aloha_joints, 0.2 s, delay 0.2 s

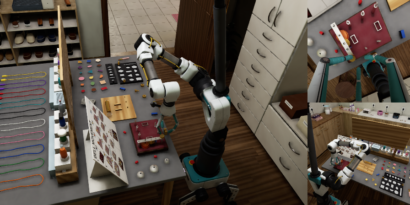R joints 137 21 -99 118 -63 80 60, 374 32 108, 3 -1 -100, -85 -52 -2, 44, tips 0 -29 200, 24 14 199, -24 14 199. Torso joints 172. Base. Camera 758 982 1228, -23 -71 -67, -96 26 6
[2.390, 0.374, -1.733, 2.060, -1.103, 1.403, 1.054, 0.25, 0.000, -0.029, 0.200, 0.024, 0.014, 0.199, -0.024, 0.014, 0.199, 0.172, 0.000, 0.000, 0.000]

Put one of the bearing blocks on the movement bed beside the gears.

[2.333, 0.442, -1.730, 2.306, -1.240, 1.401, 0.852, 0.27, 0.000, -0.030, 0.200, 0.026, 0.015, 0.199, -0.026, 0.015, 0.199, 0.172, 0.000, 0.000, 0.000]
